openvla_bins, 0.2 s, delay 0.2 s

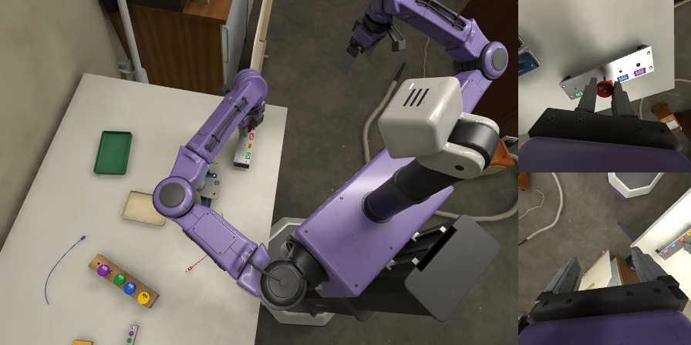R 281 -324 891, -7 38 92, -75 60 -30, 94. L -37 -140 987, -7 37 93, 67 -67 32, 29. Base. Camera 949, 7 -38 -92

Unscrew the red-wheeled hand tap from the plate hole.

128 128 128 128 128 128 255 128 128 128 135 96 49 62 128 128 128
